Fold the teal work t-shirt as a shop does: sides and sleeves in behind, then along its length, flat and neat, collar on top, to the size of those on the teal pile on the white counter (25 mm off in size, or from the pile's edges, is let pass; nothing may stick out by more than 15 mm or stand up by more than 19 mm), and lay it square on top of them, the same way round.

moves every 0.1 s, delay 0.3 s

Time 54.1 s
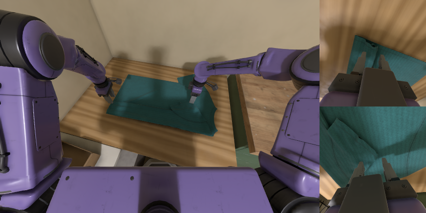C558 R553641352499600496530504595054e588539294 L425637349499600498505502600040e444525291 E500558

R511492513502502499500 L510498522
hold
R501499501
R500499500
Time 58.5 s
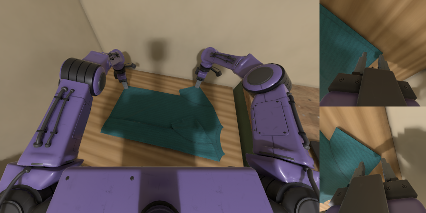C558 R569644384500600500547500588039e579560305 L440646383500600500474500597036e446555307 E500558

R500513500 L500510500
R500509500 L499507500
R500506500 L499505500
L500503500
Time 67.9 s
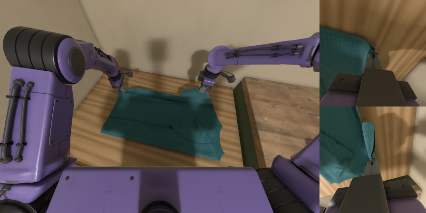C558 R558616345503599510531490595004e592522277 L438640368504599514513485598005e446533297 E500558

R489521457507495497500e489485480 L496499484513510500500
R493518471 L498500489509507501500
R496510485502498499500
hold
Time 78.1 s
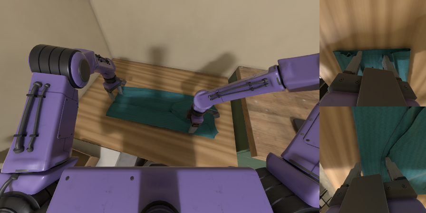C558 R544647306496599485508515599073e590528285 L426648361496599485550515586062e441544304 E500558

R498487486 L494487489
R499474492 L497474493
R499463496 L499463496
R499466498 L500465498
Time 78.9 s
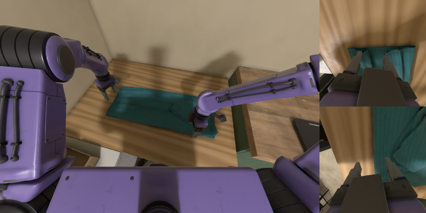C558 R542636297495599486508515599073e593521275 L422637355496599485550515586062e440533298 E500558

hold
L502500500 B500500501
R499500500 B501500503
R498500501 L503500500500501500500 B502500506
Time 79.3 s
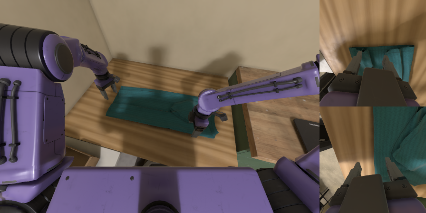C558 R543635297496599485508515598073e593520273 L422636354496599485550515586062e440532297 E500558

R497500502500499500500 L504500500 B503500509
R496500503500498500500 L506500500 B503500512
R495500502 L508500499500502500500 B504500515
R495500502500498500500 L511500499 B505500517
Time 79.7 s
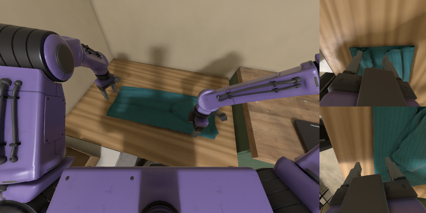C558 R542635297496599485508515599073e593520274 L423636355496599485550515585062e441532297 E500558

R496500502e500503504 L513500501500503500500 B506500519
R497500502 L517500502500503500500 B506500520
R497500502500499500500 L519500503500504500500 B506500522
L522500502500505500500 B506500523
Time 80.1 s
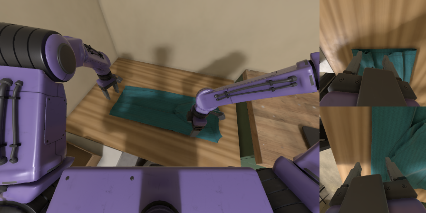C558 R540635298496599485505515599073e592520276 L426636355496599485552515584062e443532297 E500558

R498500501 L523500502500505500500 B507500524
R498500501500499500500 L524500503500505500500 B507500524
L526500504500505500500 B507500524
L527500504500506500500 B507500523
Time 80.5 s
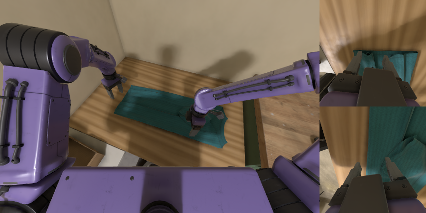C558 R540635299496599485505515599073e592521275 L432636355495599485556515582062e446532297 E500558

L527500503500506500500 B507500523
L526500502500506500500 B507500522
L526500502500505500500 B506500521
R501499499500501500500 L525500502500505500500 B506500519
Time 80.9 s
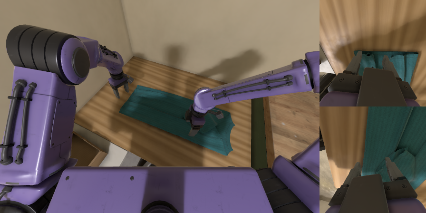C558 R539635299496599485504515599073e592521275 L441636356494599486561515578062e450533296 E500558

R502499498 L524499502500505500500 B505500518
R503500498 L523499502500505500500 B504500515
R503500498500501500500 L520499502500504500500 B504500512
R504500498 L519500502500504499500 B503500510
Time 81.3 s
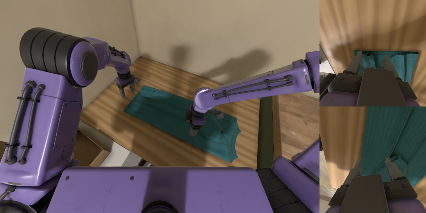C558 R540635299496599485504515599073e592521275 L450636357492599486566515574062e454534296 E500558

R504500498500502500500 L516500502500503499500 B502500507
R504500498 L513500502 B501500504
R504500497500502500500 L510499501500502500500
R504500497 L509500501
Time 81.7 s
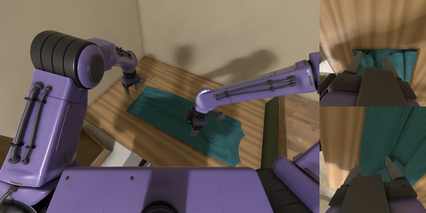C558 R541635298496599485505515599073e593521275 L457636358492599486569515570062e457535296 E500558

R504500498 L507500501500502500500
R503500499500501500500 L505500501
L502500501
R500500499
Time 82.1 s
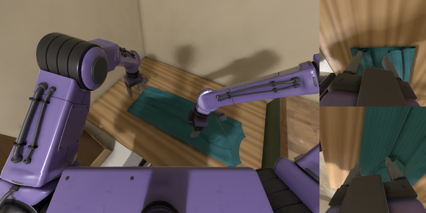C558 R542635297496599485507515599073e593521274 L461636358492599487571515569062e458536296 E500558

hold
hold
hold
R499500508500499500471 L502500498500503500482
R498500517501497500500 L505501495500507499500e497495498
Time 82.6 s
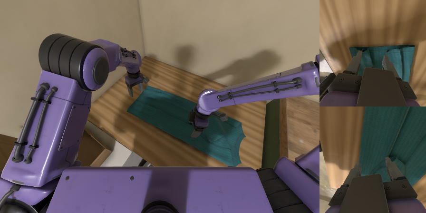C558 R543635297496599485508515598073e594520274 L462636359492599487572515568062e459536296 E500558

R497500526502495500500 L507502493501511499500e493493498
R496500530502495500500 L508503491501513498500e489491498
R495501533502494500500 L509502490501515498500e488491498
R494501536502494500500 L511502489501516498500e491491497
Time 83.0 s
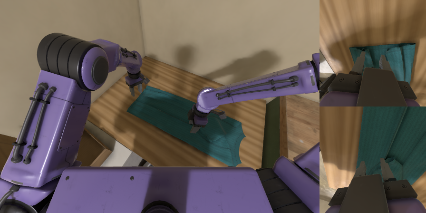C558 R542635300496599485506515599044e594521275 L463636358492599487575515565044e459536296 E500558

R493502539503493500500 L512502489501517498500e496492496
R492502541503492500500 L513503488501518498500
R491502543503492500500 L513503488501519497500
R490502544503492500500 L513503486501520497500
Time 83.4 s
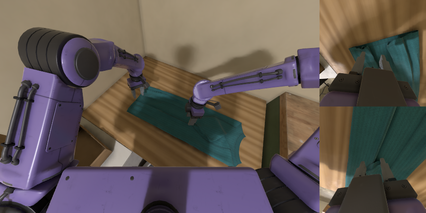C558 R541636312497599487499513599044e592524280 L466637354492599490585512551044e455532295 E500558

R489502545503492500500 L513503486501521497500
R488503545503492500500 L514503486501521498500
R487504544503491500500 L514503486501521498500
R486504544504491500500 L515503486501521497500
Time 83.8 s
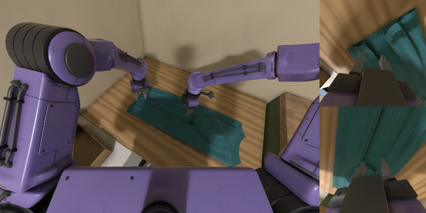C558 R538636327498599490490510599044e588529287 L470638350493600493595509530044e455530293 E500558

R485504543504491500500e484522519 L514503486501521497500
R485504542504492500500 L514504486501520497500
R485505540503492500500 L513503487501520498500
R485505539503492500500 L513503487501519498500
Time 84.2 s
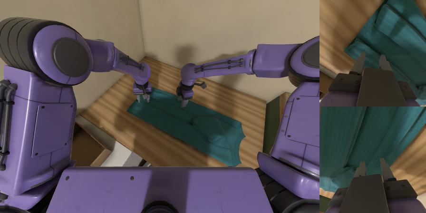C558 R533638342499600493479507598044e582535294 L475639345495600496600506505044e454527291 E500558

R485505537503493500500 L513502488500518498500
R485505534503493500500 L512503488500517497500
R485505531503494500500 L511503489500516498500
R486505528503494500500 L510503490501515498500
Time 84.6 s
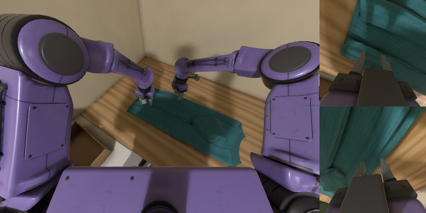C558 R528639356500600495470504595044e575543300 L480641341497600498598503482044e454526290 E500558

R487504525503495500500 L509502491501513498500
R489503521502495501500 L508501492501511498500
R493502514 L505500495500507499500
R496501507501498500500
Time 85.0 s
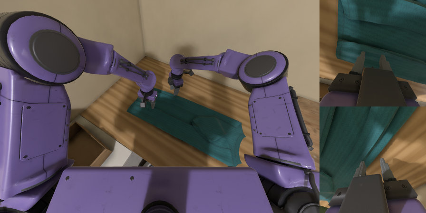C558 R523641366500600498463502593044e568550305 L484642337499600499593501463044e453525289 E500558

L501500499500501500500
hold
hold
B500500501
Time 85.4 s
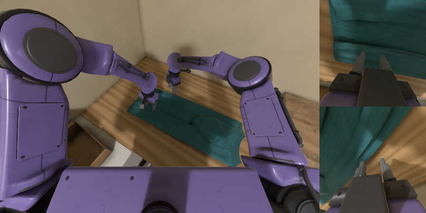C558 R521642371500600499460501591044e564555306 L485642335500600500590500456044e452525289 E500558

B502500510
B506500527
B510500546
R497501501 L497501501 B512501559
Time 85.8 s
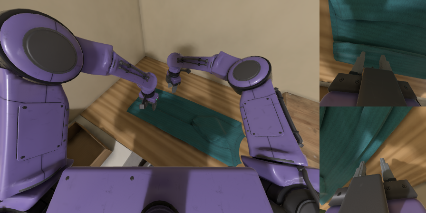C558 R521642371500600500459500591044e563555306 L485642335500600500590500456044e452525289 E500558

B513501563
R498500500 B513501560
L500499499 B511501548
B507500532
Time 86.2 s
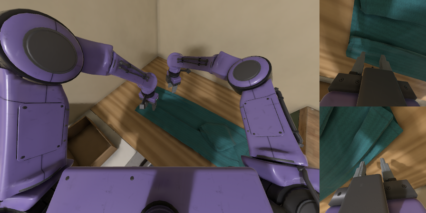C558 R521642371500600500459500591044e565555304 L485642335500600500590500456044e454525289 E500558

B502500513
R503499499 L503499499
hold
hold
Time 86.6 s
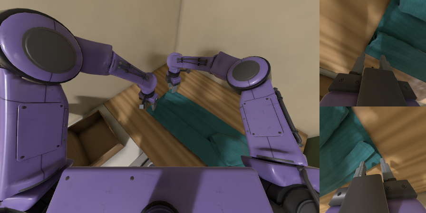C558 R521642371501600500459501591044e564555305 L485642335500600500590500456044e453524289 E500558

hold
hold
L499500500
hold
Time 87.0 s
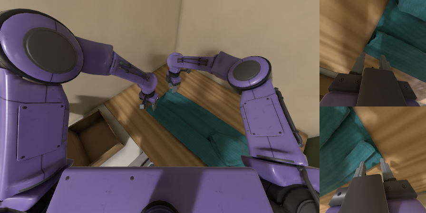C558 R521642371500600500459500591044e563555306 L485642335500600500590500456044e452525289 E500558

R500500499
hold
hold
hold
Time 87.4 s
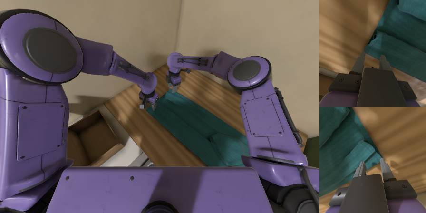C558 R521642371500600500459500591044e563555306 L485642335500600500590500456044e452525289 E500558

R500501500 L501501500
R498507500500498500500 L503507503500502500500
R497514501500495500500 L506514506500505500500
R497518501500493500500 L505518505500507500500
R498518501500493500500 L503518503500507500500
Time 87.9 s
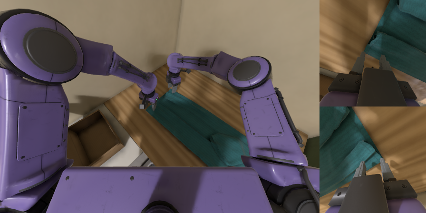C558 R521642371500600500459500591044e563555306 L485642336500600500589500455044e453525290 E500558

R499515500 L501516501500505500500
R500512500 L500512500
R500509500 L500509500
R500507500 L500507500
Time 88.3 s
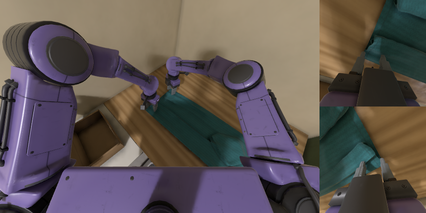C558 R520648371500600500453500588044e562558307 L487648337500600500586500449044e454529292 E500558

R500504500
hold
hold
hold
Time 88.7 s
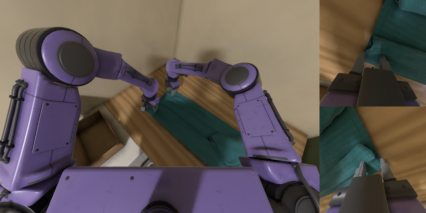C558 R520651371500600500452500588044e561561307 L487651337500600500585500448044e455531294 E500558

R500501500 L499501500
R500502500 L500502500
R501503499
L502502499
R502502497500500500495 L502502498500500500495
R502502497 L503502498
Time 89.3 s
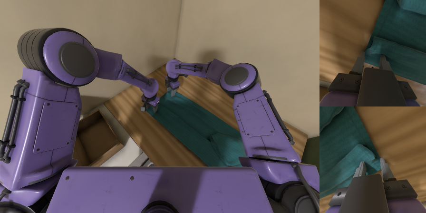C558 R520651372500600500452500588044e561561308 L487651337500600500585500448044e455532294 E500558

R502503496500500500495 L503502498500500500494
R502503496 L504502498
R502503496500500500494 L504502498500500500495
R503503496 L504502498
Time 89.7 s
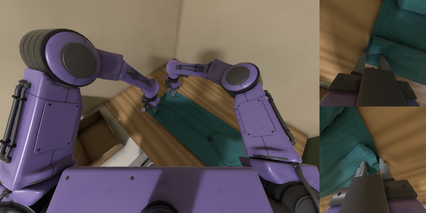C558 R521652371500600500452500588034e562561308 L488652336500600500585500448033e455532294 E500558

R502503497500500500495 L504503498500500500495
R502503496 L504503498
R502503497499500500494 L504503498500500500494
R503504496 L504503497
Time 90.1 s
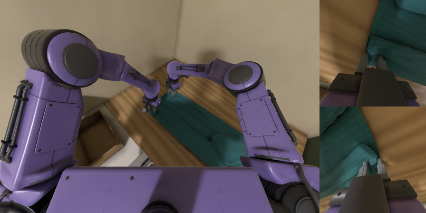C558 R521652370500600500452500588023e563559307 L489652336500600500585500448024e456532294 E500558

R502504496499500500495 L504503497499500500494
R503503496500500500500 L505503497
R502503497500500500494 L504503498499500500494
R502504498500500500494 L503503498500500500494
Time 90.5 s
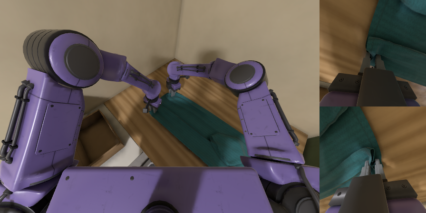C558 R522652369500600500452500588013e564559307 L490652335500600501585500448013e457532294 E500558

R501504499500500500495 L502503499
hold
hold
L501503500499500499490
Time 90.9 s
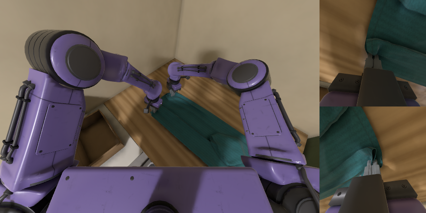C558 R522652368500600501452500588003e565558307 L491652335500600501585501448006e458532293 E500558

hold
hold
R500505500
L501504500
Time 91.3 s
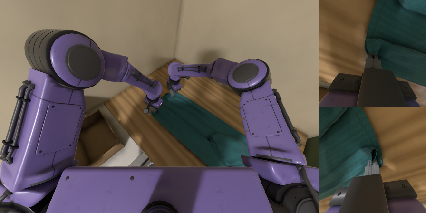C558 R522652368500600501452499588003e565558307 L491652335500600500585500448005e458532294 E500558

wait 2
R500501501499500500500 L500500501
R499497502499499500500 L499496502500501500500
R498492504 L498491504
R497487505 L497486505
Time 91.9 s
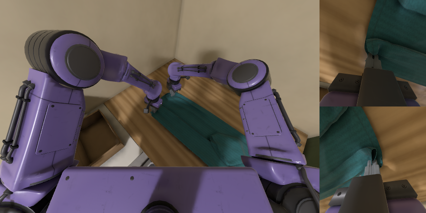C558 R522652368500600501452499588003e565558307 L491652335500600500585500448005e458532294 E500558

R497481505500498500500 L497482505500501500500
R497478505 L497479506500502500500
R497475507500498500500 L497476507
R497473507500498500500 L497473507500502500500
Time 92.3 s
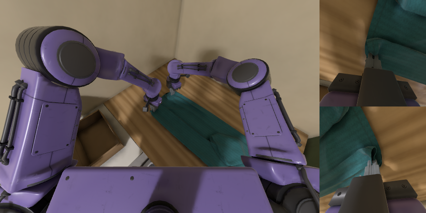C558 R522649368500600500451500587003e564557306 L490649336500600500585500447004e456530293 E500558

R497471508500498500500 L496470508500502501500
R497467508500498500500 L497467507500502501500
R497465508500498500500 L497465508500502500500
R498463508500498500500 L497463508499502500500
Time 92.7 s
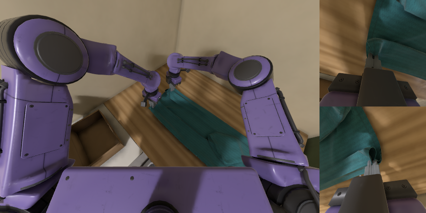C558 R521641371500600500449500586003e564554306 L489640338500600500584500445004e453527291 E500558

R498462508500498500500 L497462509499502500500
R498461508500498500500 L498461508500502500500
R498461507499497500500 L498461507500502500500
R499461507 L499461507500502500500
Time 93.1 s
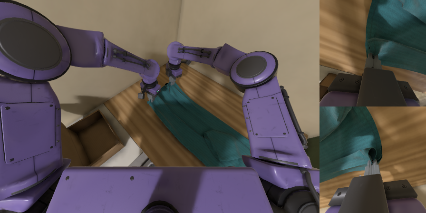C558 R520628374500600500447500585003e562551305 L488628341500600500582500443004e449522288 E500558

R500462507500498500500 L498462507500502501500
R499465507500498500500 L499464507500502500500
R499468506 L499468506
R500472504 L500472505
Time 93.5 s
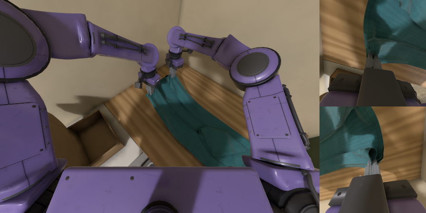C558 R519615376500600499445501583003e560548304 L487615343500600500581500441004e446518284 E500558

R500482503 L499482503
R500491502
L500498500500501501500
R500500500
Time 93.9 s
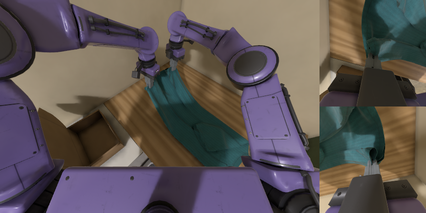C558 R519604378500600499443501582003e557546303 L487604345500600500580500440004e444516281 E500558

hold
hold
hold
hold
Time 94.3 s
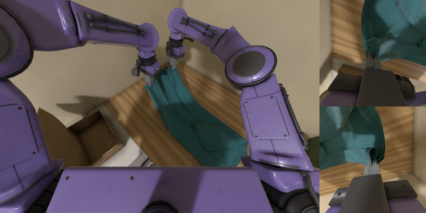C558 R519603378500600499443501582003e556546303 L487603346499600500580501440004e444515281 E500558

hold
R505496495500499500500 L504496495
R510492489500498500500e521486495 L509493489500501500500
R516488483500497500500e530479490 L515488482500503500500
R520486478500497500500e534477488 L519487477
R523485475500496500500e537476484 L523485474499504500500
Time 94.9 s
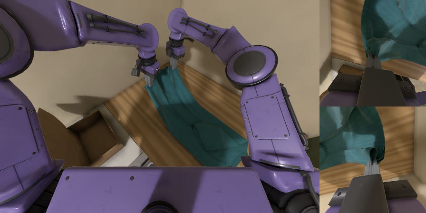C558 R520603378500600499443501582003e557546303 L487603345499600500580500440004e445515281 E500558

R525484472500496500500 L524485472499504500500
R527484469500496500500 L526484470499504499500
R530484467500496500500 L528484467500504499500
R532484465500496500500 L530485465500504500500
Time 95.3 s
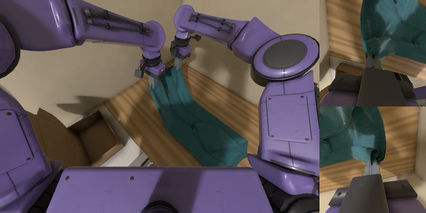C558 R527598371500600500440500580003e571536298 L494598337500600500577500437004e447512275 E500558

R533484465499496500500 L531485464500504500500e507493484
R533485465499496500500 L531486464499504500500e502496491
R532487466499496500500 L531487465499504500500e496499499
R530489467499496499500 L529489467499504500500e496501502
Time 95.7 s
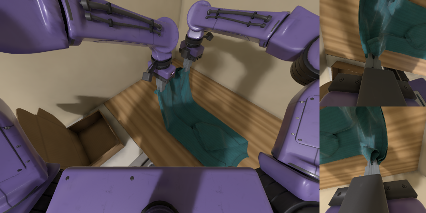C558 R535593361500600501437499577003e582530291 L502593328500600500575500434004e449509270 E500558

R529490469499496499500 L527491469500504499500e497501504
R526492472 L524491472500503499500e499502504
R522493477500497500500 L521493476500503499500e502501502
R514496485 L514496484
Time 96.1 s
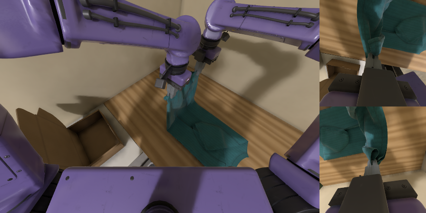C558 R546589349499600501433499574003e595527280 L513589316500600500572500430004e449508268 E500558

R507498493
hold
R500500500
hold
